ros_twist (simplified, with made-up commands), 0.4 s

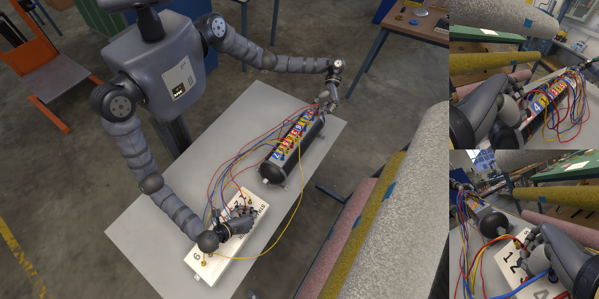R 501 -136 87, -40 70 -59, 87 49 0, 0, tips 19 35 107, 18 57 109, 7 45 64, -10 42 56, -22 41 51. L 514 379 183, -31 -76 -57, -92 38 0, 1, tips 18 -35 106, 19 -57 108, 7 -45 63, -11 -43 56, -22 -42 51. Base. Camera 661 -359 978, -38 37 -85, 78 63 -8

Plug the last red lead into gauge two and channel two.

right_twist: {linear: {x: 0.003, y: -0.003, z: 0.009}, angular: {x: -0.36, y: -0.21, z: 0.00}}
right_gripper: {position: 0.007}
right_thumb: {thumb_x: -0.005, thumb_y: -0.040, thumb_z: 0.016}
right_index: {index_x: -0.008, index_y: 0.041, index_z: 0.016}
right_middle: {middle_x: -0.002, middle_y: -0.001, middle_z: 0.011}
right_ring: {ring_x: 0.000, ring_y: -0.003, ring_z: 0.011}
right_little: {little_x: 0.000, little_y: -0.004, little_z: 0.016}
left_twist: {linear: {x: 0.002, y: 0.002, z: 0.008}, angular: {x: 0.40, y: -0.17, z: 0.00}}
left_gripper: {position: 0.007}
left_thumb: {thumb_x: -0.001, thumb_y: 0.016, thumb_z: 0.005}
left_index: {index_x: -0.003, index_y: -0.016, index_z: 0.005}
left_middle: {middle_x: 0.000, middle_y: 0.000, middle_z: 0.000}
left_ring: {ring_x: 0.000, ring_y: 0.000, ring_z: 0.000}
left_little: {little_x: 0.000, little_y: 0.000, little_z: 0.000}
cmd_vel: {linear: {x: 0.000, y: 0.000}, angular: {z: 0.000}}
